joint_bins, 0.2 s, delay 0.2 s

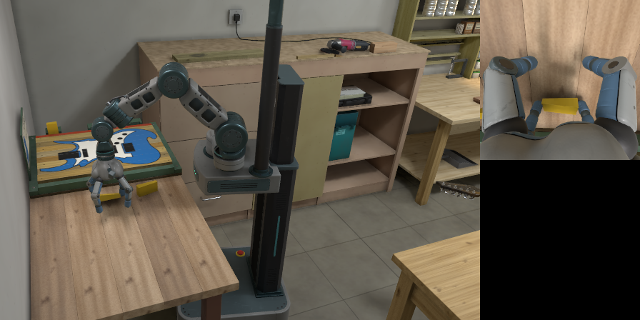R joints -90 92 39 94 -12 49 35, 477 197 860, -4 14 -99, 87 -48 -10, 113, tips 0 -66 157, 66 0 157, 0 66 157, -67 0 158. Torso joints 591. Base. Camera 283 1530 1770, -16 -86 -49, -99 16 6

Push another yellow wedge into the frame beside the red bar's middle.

145 128 129 127 97 138 128 176 128 128 128 128 128 128 128 128 128 128 128 128 128 128 128 128
